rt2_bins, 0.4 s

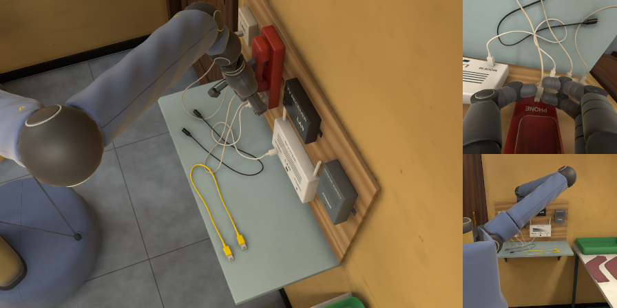R 583 -677 163, 32 -8 -94, 35 94 4, 6, tips 0 -16 159, 15 13 160, -15 13 161. Base. Camera -101 -1177 1238, 41 34 -85, 64 -77 0

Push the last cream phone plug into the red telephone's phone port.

0 131 127 125 128 128 128 255 128 128 128 128 128 128 128 128 128 128 128 128
